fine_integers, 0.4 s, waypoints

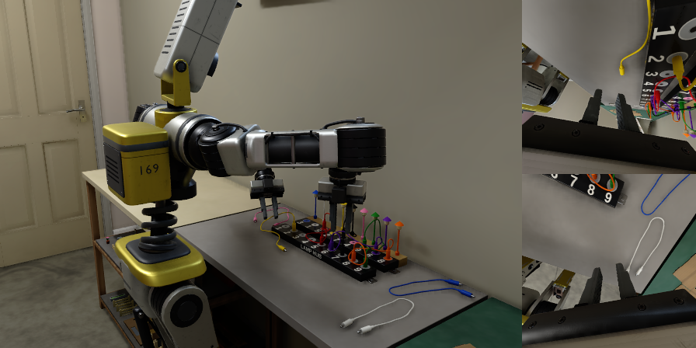R 353 -262 197, 0 0 -100, 58 -81 0, 25. L 402 122 102, -28 -66 -70, 92 -39 0, 25. Base. Camera -415 -1078 643, 53 81 -27, 84 -55 -1
35299,-26186,19741,29867,9610,-34,2479,40204,12231,10207,21325,14063,-9022,2479,0,0,0

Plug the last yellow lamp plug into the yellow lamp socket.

35317,-26176,19740,29879,9599,-39,2478,40576,10351,4069,17049,16034,-8800,2479,1,-4,0
